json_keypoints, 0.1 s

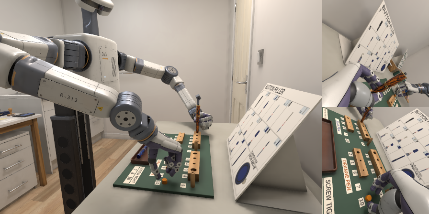R 465 -360 843, 0 0 -100, 71 71 0, 24, tips 15 27 124, 24 66 126, 6 66 125, -10 40 66, -21 39 59. L 549 34 888, -39 -92 1, -92 39 8, 9, tips 16 -34 125, 24 -57 126, 7 -58 125, -10 -43 56, -22 -41 51. Base. Camera 570 -825 1121, -22 96 -18, 97 22 -3
{"right": {"points": [465.3, -360.2, 963.0, 449.8, -375.6, 843.0, 481.0, -344.5, 843.0], "thumb": [15.0, 27.4, 124.2], "index": [23.8, 66.4, 125.5], "middle": [6.1, 66.5, 125.1], "ring": [-9.8, 40.0, 66.2], "little": [-21.5, 39.2, 59.5]}, "left": {"points": [595.5, 144.3, 886.6, 536.0, 39.1, 889.0, 562.3, 28.1, 886.8], "thumb": [15.6, -33.8, 124.5], "index": [24.0, -56.9, 125.7], "middle": [6.8, -57.7, 125.1], "ring": [-9.9, -42.7, 55.6], "little": [-21.7, -41.4, 51.1]}, "base": [0.0, 0.0, 0.000]}

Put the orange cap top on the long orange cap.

{"right": {"points": [464.9, -359.2, 956.5, 449.2, -374.7, 836.5, 480.6, -343.5, 836.6], "thumb": [15.0, 26.9, 124.1], "index": [23.5, 66.3, 125.5], "middle": [6.1, 66.7, 125.2], "ring": [-9.8, 40.0, 66.5], "little": [-21.1, 39.0, 59.1]}, "left": {"points": [595.4, 144.3, 886.6, 539.9, 37.4, 888.7, 558.2, 29.7, 887.1], "thumb": [19.5, -57.7, 115.5], "index": [20.9, -43.8, 120.8], "middle": [6.1, -47.9, 120.5], "ring": [-10.0, -42.6, 55.6], "little": [-21.3, -41.4, 51.1]}, "base": [0.0, -0.2, 0.000]}
